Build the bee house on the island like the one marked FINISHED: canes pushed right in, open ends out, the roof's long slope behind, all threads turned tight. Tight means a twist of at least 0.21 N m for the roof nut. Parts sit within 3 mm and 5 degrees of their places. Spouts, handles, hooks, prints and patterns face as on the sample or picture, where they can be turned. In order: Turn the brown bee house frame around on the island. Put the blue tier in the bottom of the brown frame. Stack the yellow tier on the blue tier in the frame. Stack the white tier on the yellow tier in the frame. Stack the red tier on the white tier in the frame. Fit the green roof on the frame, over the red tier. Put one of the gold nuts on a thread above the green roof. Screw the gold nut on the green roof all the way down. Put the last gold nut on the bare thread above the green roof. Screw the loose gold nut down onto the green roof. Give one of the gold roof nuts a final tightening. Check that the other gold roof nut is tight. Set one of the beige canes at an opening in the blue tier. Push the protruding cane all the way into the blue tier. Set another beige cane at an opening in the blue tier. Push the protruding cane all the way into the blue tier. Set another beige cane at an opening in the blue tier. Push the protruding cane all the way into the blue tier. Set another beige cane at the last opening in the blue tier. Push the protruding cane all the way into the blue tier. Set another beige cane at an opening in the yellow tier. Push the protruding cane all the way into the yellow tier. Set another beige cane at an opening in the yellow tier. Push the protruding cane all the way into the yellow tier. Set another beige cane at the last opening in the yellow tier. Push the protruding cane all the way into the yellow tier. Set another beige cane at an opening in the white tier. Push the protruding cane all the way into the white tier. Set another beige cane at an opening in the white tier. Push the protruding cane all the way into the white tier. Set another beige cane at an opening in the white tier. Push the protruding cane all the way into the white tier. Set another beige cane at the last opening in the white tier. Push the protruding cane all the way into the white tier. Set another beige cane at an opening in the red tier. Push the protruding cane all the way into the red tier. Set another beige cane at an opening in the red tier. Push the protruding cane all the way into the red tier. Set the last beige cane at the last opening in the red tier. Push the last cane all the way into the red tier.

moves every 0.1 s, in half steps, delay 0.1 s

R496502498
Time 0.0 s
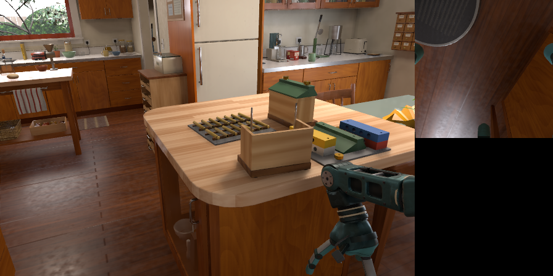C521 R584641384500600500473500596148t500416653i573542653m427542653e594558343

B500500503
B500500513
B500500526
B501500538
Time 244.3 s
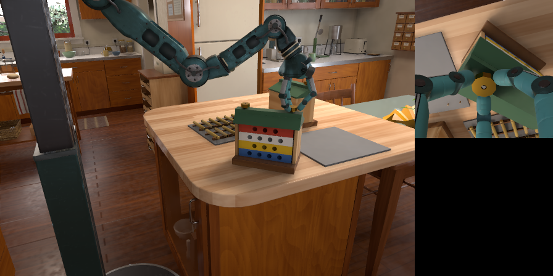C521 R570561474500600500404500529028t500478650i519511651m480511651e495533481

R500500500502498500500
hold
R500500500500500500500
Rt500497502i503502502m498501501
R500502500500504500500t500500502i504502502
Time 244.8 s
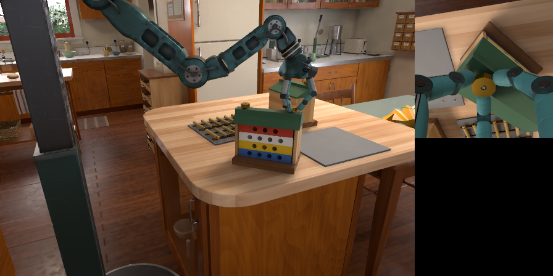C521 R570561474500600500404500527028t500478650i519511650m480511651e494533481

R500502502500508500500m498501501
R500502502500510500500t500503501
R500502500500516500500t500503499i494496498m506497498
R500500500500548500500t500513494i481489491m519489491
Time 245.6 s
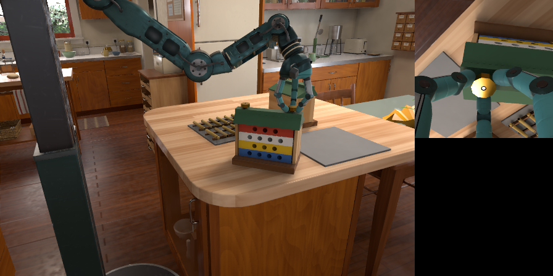C521 R570561474500600501449499586025t500480652i518510651m482510651e500527486

R502500500500602500500t500520489i478487486m523486485
R502498500500602500500t500519490m522487487
R502498498500596500500
R500498498498560500500
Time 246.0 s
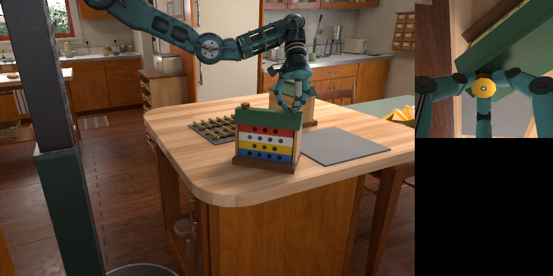C521 R570562474500600500522500598023t500481651i517510651m483510651e509512488

R500496498500522500500
hold
hold
R500496498500492500500t500514493i484490491m516490491
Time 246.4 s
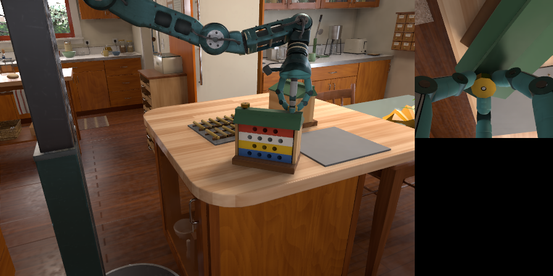C521 R570562474500600500531500595023t500481651i517510651m483510651e510509488

R500496498500478500500t500505498i494497497m506496497
R502496498500446500500t500499500i501500500m499500500
R502496500500414498500t500499500
R500498500500400498500t500498500i501500500m498501500
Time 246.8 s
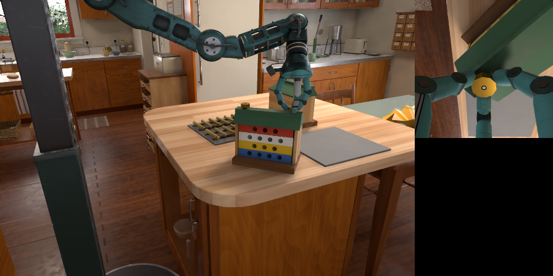C521 R571561474500600500494500600027t500479652i520511652m482510651e505518488

R498500498500396500500
R500502498500396500500i500500499
R500502500500398500500
R498500500500398500500
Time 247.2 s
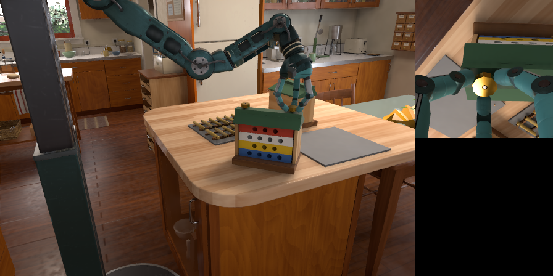C521 R570561474499600500426500567029t500478652i520512651m480511651e497530485

R498500500500406500500
R500500498500440500500
hold
Rt500499500
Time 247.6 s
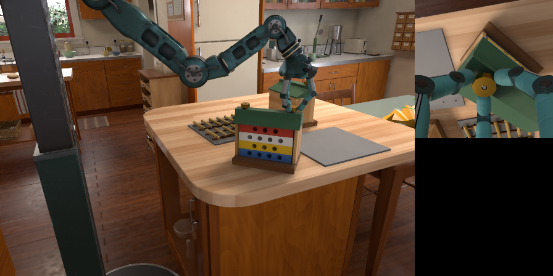C521 R570561474500600500404500527030t500478652i520511651m480512651e495532481

hold
Rt500501501i501501502m498501501
R498502498502504500500t500503501i499500502
R498502498500508500500
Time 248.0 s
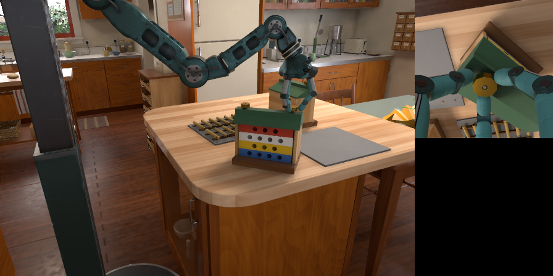C521 R570561474500600500404500529031t500478652i521512652m479512652e495532481

R500502500500510500500i497498501m498501501
R500502502500516500500t500506497i493496497m507496497
R498500502500546500500t500513493i485491491m517490492
R498500502500580500500t500515493i484490490m519489491
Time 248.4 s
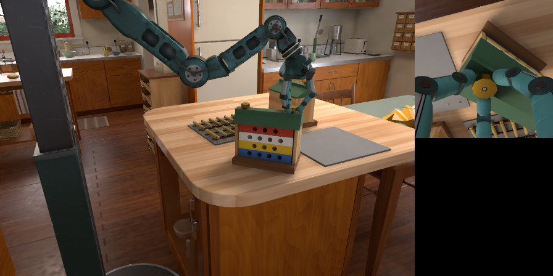C521 R570561474500600500411500546025t500480652i517510652m481511651e495532483

R498498502500598500500t500514493
R498498502498600500500t500515493i483490490m518490491
R500498502498600502500
R500498502500602502500
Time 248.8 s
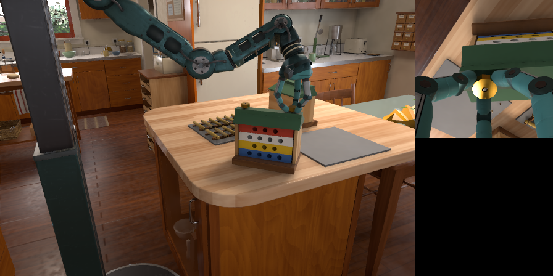C521 R570562474500600501464499593023t500481651i517510651m482510651e501524487

R500498502500602500500m517490491
R502496502498594500500
R502496502498558502500
R502496502500522500500
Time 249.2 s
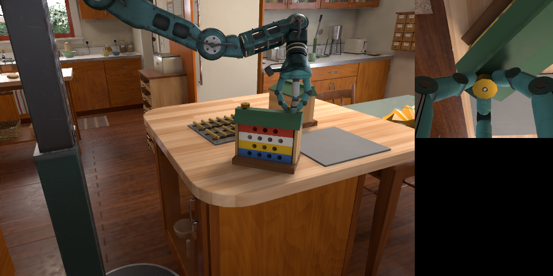C521 R570562474499600500526500597023t500481651i517510651m482510651e509511488

R502496500500504500500t500514493i484490490m516491491
hold
Ri484490491
Rt500509496i490493495m510494495
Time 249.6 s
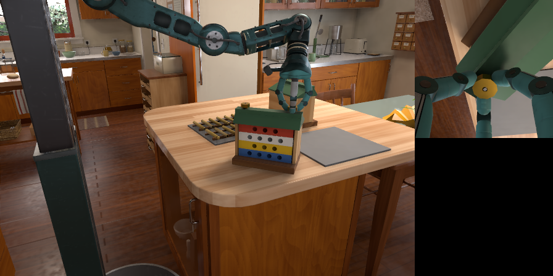C521 R570562474499600500528500596023t500481651i517510651m482510651e510510488

R502496502500492500500t500503499i496498499m503498499
R502496502500480500500t500499500i501500500m499500500
R502496502502448498500t500499500m499501500
R500498502502416500500t500498500i501500499m498501500
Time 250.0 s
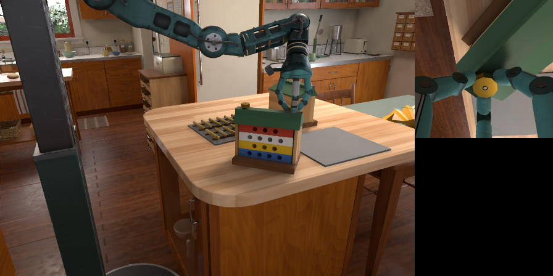C521 R571561474500600501508499600027t500479652i520511652m481511651e507515488

R498500500500402500500t500498500i501500499m497501500
R498500500500400500500t500498499m498501500
R498502498500400500500m500500499
R498502498500400500500m501500500
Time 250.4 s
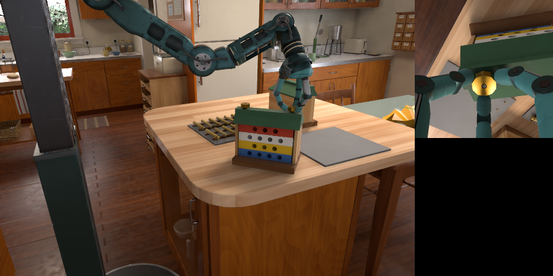C521 R570561475499600500439499579031t500477651i520512651m479512651e499528486

R498500498500402500500t500498500i501500500m500500501
R500500498500408498500t500498501i502501501m499501501
R500500498500442498500t500498501m498501501
hold
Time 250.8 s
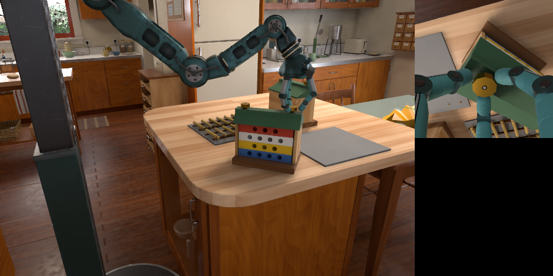C521 R570561474500600500404500529033t500475652i522512652m479512652e494533481

hold
Rt500499500
Rt500502500i498499500m501499500
R500502500500504500500t500504500i496498500m503498500
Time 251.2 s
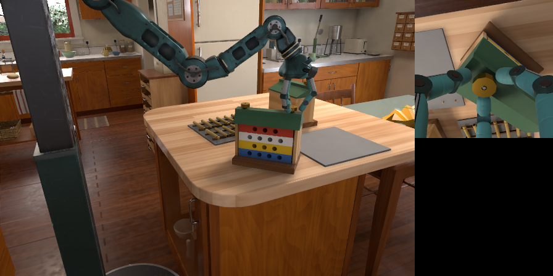C521 R570561474500600500404500528034t500474652i522513652m478513652e494533481

R500502500500506500500
R498502500500508500500t500504500i497498500m503498500
R500500500500516500500t500502499i496498498m503498499
R500500500500548502500t500509496i489493494m511493494
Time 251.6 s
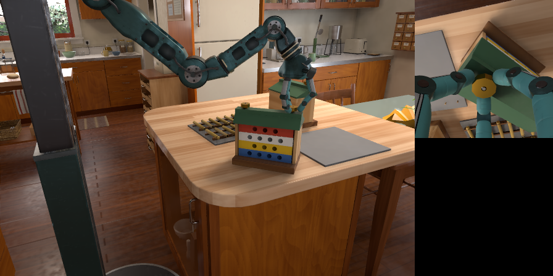C521 R570561474500600500406500535027t500479652i518511652m481511652e494533482

R500500500500582502500t500512495i485491492m515491492
R500500502500600500500t500512495i484491492m517490491
R500498502500602500500t500512494i484491491m518490490
R502498502498602500500t500514494i482490490m520488489
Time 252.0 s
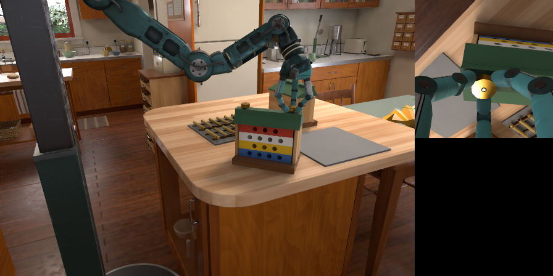C521 R570562474500600501449499586023t500481651i516509651m482511651e499527486

R502498502498604500500t500515492i480489488m521488487
R502498502500602500500i479488488m522487487
R502498500500596500500i480489488
R502496500498560500500t500514493m521488488
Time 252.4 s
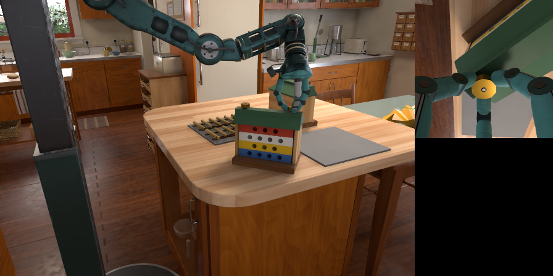C521 R570562474500600500522500598023t500481651i516509651m482510651e508513488

R502496500500522502500
hold
hold
R502496500500492498500t500511495i485492492m516491491
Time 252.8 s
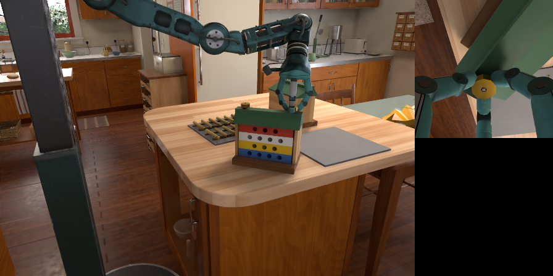C521 R570562474499600500531500595023t500481651i516509651m482510651e510509488

R504496500500478498500t500504499i495497498m506497498
R504496500500446500500t500499500i501500500m499500500
R504496500502414500500t500499500m499501500
R502498500502398500500t500499499i501501499m498501499
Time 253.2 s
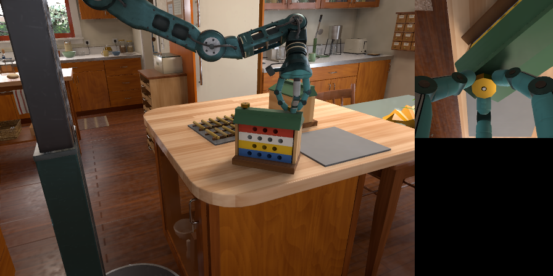C521 R570561474499600501494499600027t500479652i519511652m481511652e505518488

R500500500500396500500t500499499i501500499m498501500
R498502500500398498500
R498502498500398498500
R498500498500398500500
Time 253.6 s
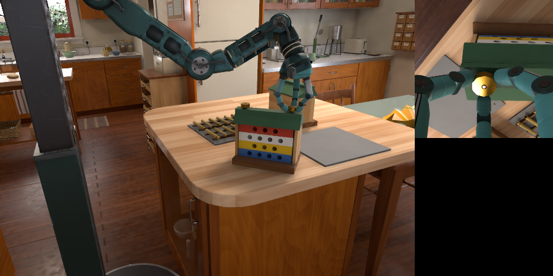C521 R570561474500600500426500567030t500477651i520511651m479512651e497530485

R500500500500406500500
R500500498500440498500t500499500i501501500
Rt500498501i502501501m499501501
hold
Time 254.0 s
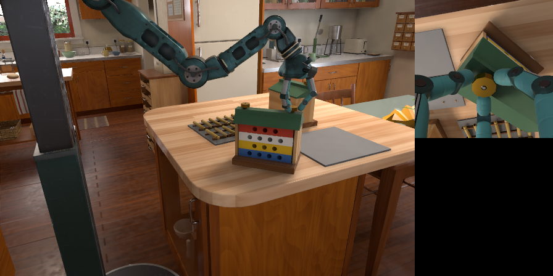C521 R570561474500600500404500527031t500477651i520512651m479512652e494533481

Rt500498501i502501501
Rt500501501i499500501m501499501
R500502500500504502500t500504500i497498500m504498500
R500502500500508502500t500504500i496498500
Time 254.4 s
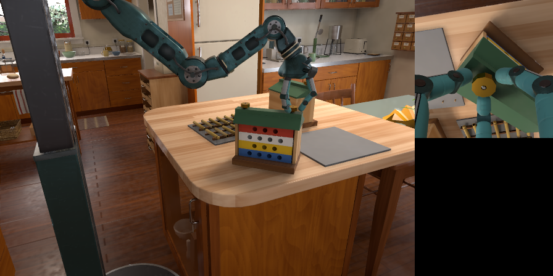C521 R570561474500600500404500529031t500477652i521512652m479512653e494533481

R500500500500510500500t500503499i496498498m505497498
R500500500500516500500t500509496i488493494m513492493
R500500500500548500500t500513494i483490491m518489490
R500500500500582500500t500513494i483490491m518490490
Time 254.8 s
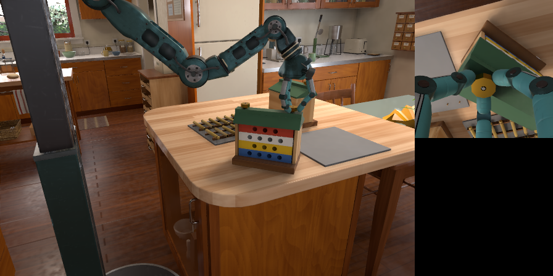C521 R570562474499600500411499546024t500480651i517510651m482510652e495532483

R502500500500598500500t500511495i486492493m515491492
R502498500498602500500t500512495m516491492
R502498500498602500500t500513494i484490491m518489490
R502498500500602500500t500515492i481489489m520488488
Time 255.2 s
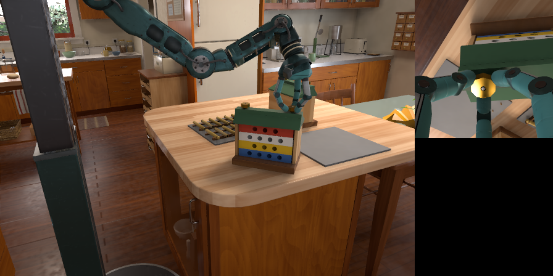C521 R570562474500600500466500594023t500480651i517510651m482510652e502524487

R502498500500604500500m521488488
R502498498500596500500m520488488
R500498498498560500500t500516493m520488488
Rt500516492i480488488m521487487
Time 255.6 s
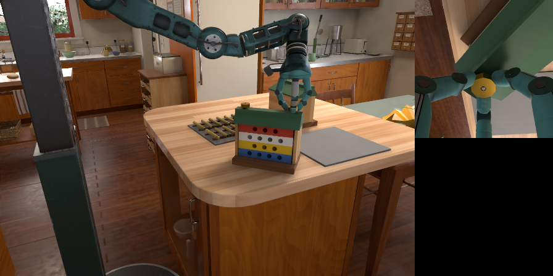C521 R570562475500600500529500596023t500480651i517510651m483510651e510510488

Rt500517492i479488488
R500498496502500500500i480488488
Rt500516492
Ri481488488m520487487
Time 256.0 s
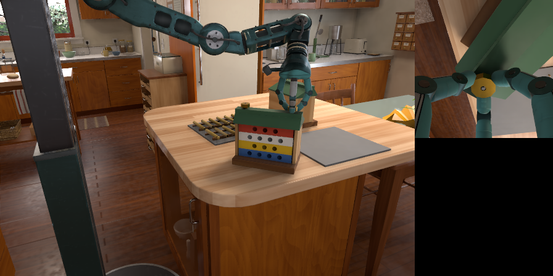C521 R570562475500600500531500595023t500480651i517510651m483510651e510509488

Rt500512495i485491492m516490492
R500496498500492500500t500504499i495497498m505497498
R500496498502478500500t500499500i501500500m499500500
R502498498502446500500
R502498498502414500500t500498499i501501499m499501499
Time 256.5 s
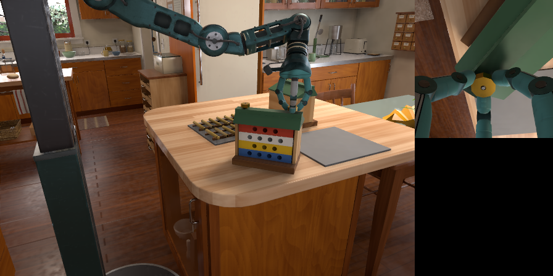C521 R570561474500600500519500598026t500479652i519511652m482511652e508514488

R500500500500400500500t500498500i500500499m498501500
R498500500500398498500t500498500
R498502500500398500500t500499500
R498502500500398500500
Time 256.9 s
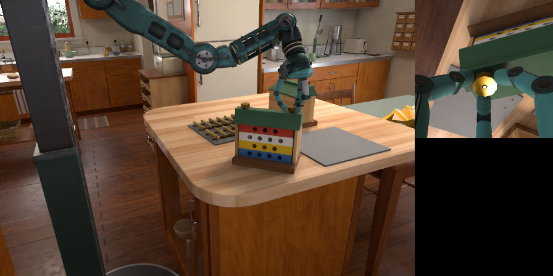C521 R570561474500600500448499586030t500477651i520511651m480512652e499528486

R500500498500398500500
R500500498500404500500m499501500
R500500498500440498500t500499501i502501501
Rm498501500
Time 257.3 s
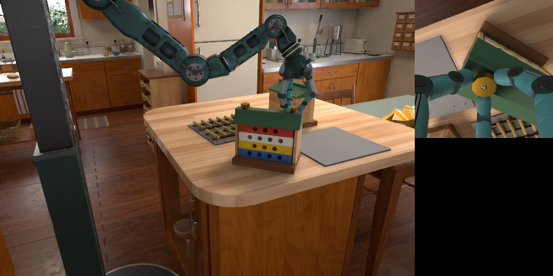C521 R570561474500600500405500531030t500477651i520511651m479512652e494533481

hold
Rt500499500
Rt500502500i499499500m501499500
R500500500500504500500t500504500i497498500m503498500
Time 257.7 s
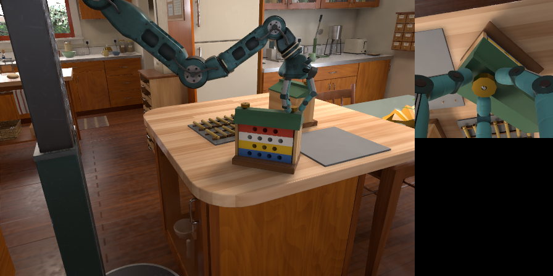C521 R570561474500600500404500528034t500475652i521512652m478513652e494533481

R500502500500506500500
R500502500500508502500i497498500m503498500
R500500500500516502500t500501499i498499499m502499499
R500500500500548500500t500508496i489494495m511494495
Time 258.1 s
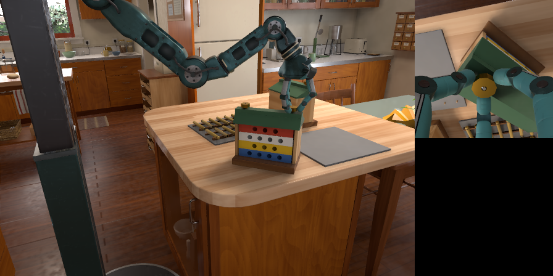C521 R570561474499600500406499533028t500479652i519511652m480512652e495532482

R498502500500584500500t500512494i484491491m516491491
R500500500500600500500t500512495
R500498500498602500500t500514494i484491491m517490491
R500498500498602500500t500516492i480488488m520488488
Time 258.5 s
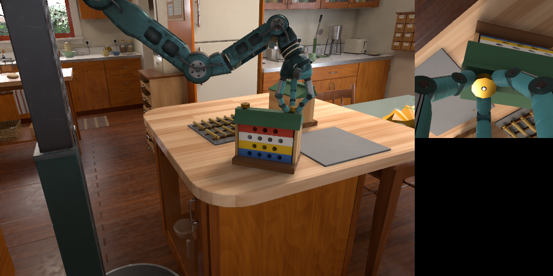C521 R570562474500600501442499581024t500481651i517510651m482510651e500527486

R500498500500602500500t500518491i478487486m523487486
R500498500500602500500i477487486
R500498500500594500500m522487487
R500498500498560500500i478487486
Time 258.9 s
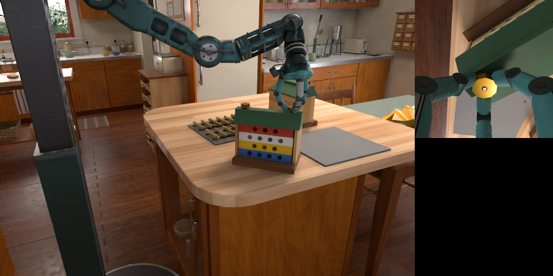C521 R570562474500600500514500599023t500481651i517510651m483510651e509512488

hold
Rt500516492i478487487m520488488
hold
hold
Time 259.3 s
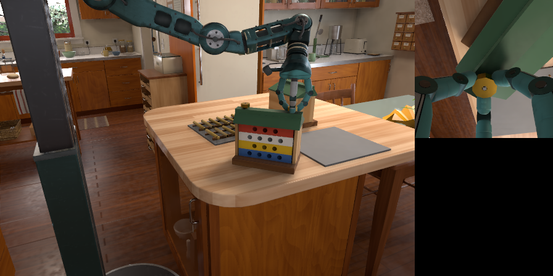C521 R570562474500600500531500595023t500481651i517510651m483510651e510509488

Ri479488487
R502496500
Rm519489489
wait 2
R502496500502494500500t500508496i489493494m510494495
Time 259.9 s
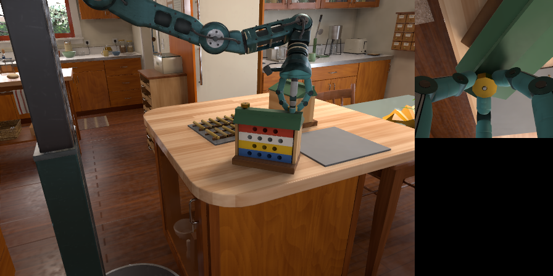C521 R570562474499600500530500595023t500481651i517510651m483510651e510509488

R502494500502480500500t500501500i499500500m501500500
R502496502500446498500t500499500i501500500m499500500
R502496502500414498500t500499500i501500500m499501500
R498498500500400500500t500498500i500500499m498501500
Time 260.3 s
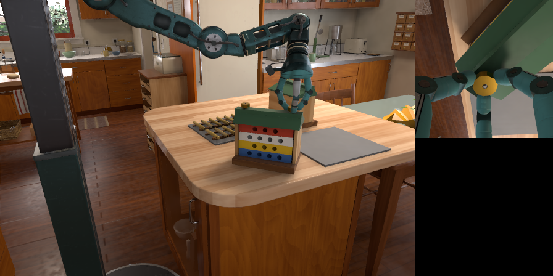C521 R571561474500600501503499600027t500479652i520511652m482510651e505518488

R498500500500398500500t500499499i500500499
R498502500500398500500
R500502498500398500500
R500502498500398500500
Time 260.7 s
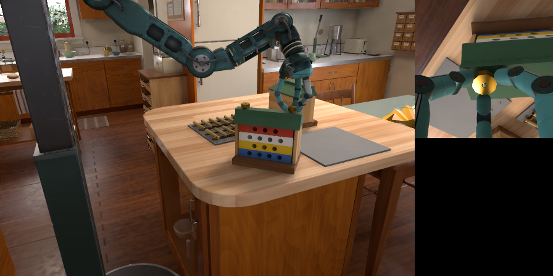C521 R571561475499600500433499574029t500478651i520512651m480511651e497529485

R498500498500406500500
R498500498500442498500
R500500500500478498500t500498501i501500500m499501500
R500502500
